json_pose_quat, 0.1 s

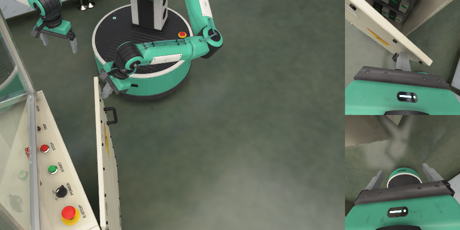R 631 -78 801, 0 0 -100, 0 -100 0, 110. L 752 150 744, 28 -42 -86, -59 -79 19, 0. Camera 1520 630 1933, -53 -15 -83, -31 95 2
{"right": {"position": [0.631, -0.078, 0.801], "rotation": [0.001, 1.000, 0.000, -0.001], "gripper": 0.110}, "left": {"position": [0.752, 0.150, 0.744], "rotation": [0.165, 0.923, -0.281, 0.203], "gripper": 0.000}}

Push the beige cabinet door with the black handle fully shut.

{"right": {"rotation": [0.000, 1.000, 0.000, 0.000]}, "left": {"position": [0.772, 0.109, 0.743], "rotation": [0.157, 0.909, -0.304, 0.237]}}
